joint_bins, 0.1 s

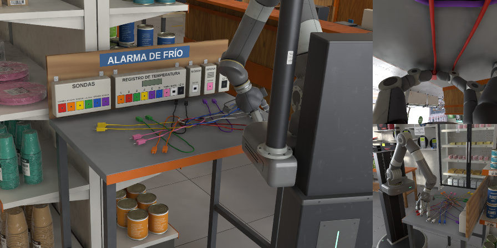R joints -6 30 12 125 -60 59 53, 451 -15 7, -8 -50 -87, 97 -25 5, 8, tips 0 -18 157, 30 126 156, 0 13 159, -30 126 156. Torso joints 728. Camera -1175 636 687, 91 -20 -36, -20 -98 4

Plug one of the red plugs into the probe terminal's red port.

128 123 130 128 131 132 122 0 128 128 128 128 128 128 128 128 128 128 128 128 128
